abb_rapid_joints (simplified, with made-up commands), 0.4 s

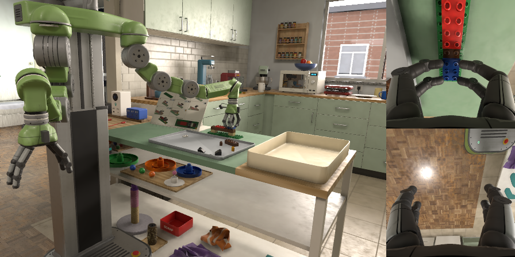R joints 36 -38 88 67 109 161 -17, 353 -394 97, 0 0 -100, 0 100 0, 126, tips 18 -74 147, 18 74 147, -18 74 147, -18 -74 147. L joints 67 46 18 34 137 122 -18, 314 746 52, -1 0 -100, -2 100 0, 25, tips 18 21 130, 18 -20 130, -18 -20 130, -18 21 130. Torso joints 666. Base. Camera 1162 -743 407, -59 78 -21, 79 61 3
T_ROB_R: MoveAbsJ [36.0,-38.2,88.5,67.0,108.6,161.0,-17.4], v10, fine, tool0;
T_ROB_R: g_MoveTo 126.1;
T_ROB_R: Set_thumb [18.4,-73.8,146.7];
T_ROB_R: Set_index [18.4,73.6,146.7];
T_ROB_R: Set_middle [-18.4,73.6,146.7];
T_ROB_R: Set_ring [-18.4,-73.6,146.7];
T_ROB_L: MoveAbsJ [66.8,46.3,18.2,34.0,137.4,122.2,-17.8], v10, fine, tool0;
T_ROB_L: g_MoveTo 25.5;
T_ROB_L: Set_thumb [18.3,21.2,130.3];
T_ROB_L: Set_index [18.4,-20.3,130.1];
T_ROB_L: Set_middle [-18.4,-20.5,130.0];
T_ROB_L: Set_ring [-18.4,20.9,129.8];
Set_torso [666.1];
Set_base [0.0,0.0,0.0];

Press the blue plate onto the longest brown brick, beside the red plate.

T_ROB_R: MoveAbsJ [35.8,-38.3,88.6,67.0,108.5,161.0,-17.3], v10, fine, tool0;
T_ROB_L: MoveAbsJ [66.8,47.2,16.0,33.5,138.9,119.6,-16.3], v30, fine, tool0;
T_ROB_L: g_MoveTo 10.9;
T_ROB_L: Set_thumb [18.3,12.5,126.1];
T_ROB_L: Set_index [18.4,-7.1,123.9];
T_ROB_L: Set_middle [-18.4,-7.4,123.9];
T_ROB_L: Set_ring [-18.4,8.1,123.8];
Set_base [0.0,0.1,0.0];
